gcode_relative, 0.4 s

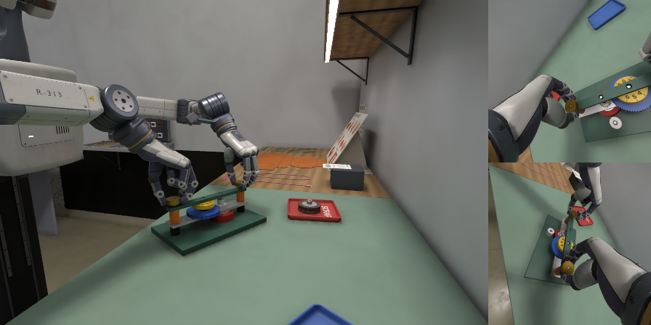R 509 -73 922, 0 0 -100, 77 64 0, 23, tips 15 28 124, 24 65 126, 7 68 125, -10 41 58, -21 41 52. L 627 86 922, 0 1 -100, -90 44 1, 22, tips 16 -27 124, 24 -63 125, 6 -65 125, -10 -41 58, -21 -41 53. Base. Camera 781 -603 1121, -20 96 -20, 98 20 0

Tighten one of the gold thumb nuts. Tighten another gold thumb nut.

T1 G91 G1 X0.6 Y1.3 Z0.0 A0.0 B0.0 C-36.9 S7.9
T1 M100 (thumb) -0.9 -0.1 -0.7
T1 M100 (little) -0.4 1.1 -0.9
T2 G91 G1 X-0.4 Y1.7 Z0.1 A0.0 B-0.3 C-36.5 S7.1
T2 M100 (thumb) -1.1 0.4 0.7
T2 M100 (little) -0.3 -0.9 -1.8
